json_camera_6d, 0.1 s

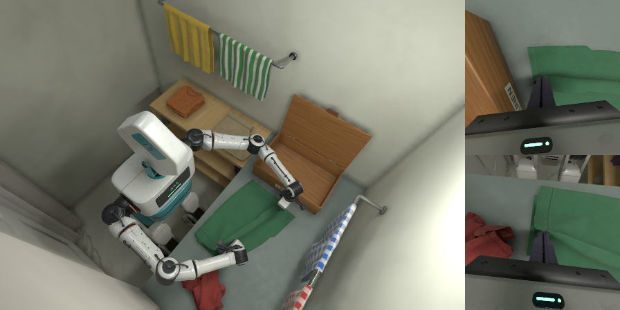R -61 481 1399, -36 22 91, 67 -62 41, 2. L 270 284 1520, -8 48 87, -67 62 -41, 2. Base. Camera 2303, 5 -51 -86
{"right": {"position": [-0.061, 0.481, 1.399], "rotation": [-0.656, -0.751, -0.075, 0.665, -0.622, 0.412], "gripper": 0.002}, "left": {"position": [0.270, 0.284, 1.520], "rotation": [0.741, 0.617, -0.267, -0.667, 0.625, -0.407], "gripper": 0.002}, "base": [0.000, 0.000, 0.000]}

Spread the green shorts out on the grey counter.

{"right": {"position": [-0.061, 0.481, 1.399], "rotation": [-0.655, -0.751, -0.078, 0.666, -0.623, 0.409], "gripper": 0.001}, "left": {"position": [0.271, 0.285, 1.520], "rotation": [0.740, 0.617, -0.267, -0.667, 0.624, -0.407], "gripper": 0.000}, "base": [0.000, 0.000, 0.000]}
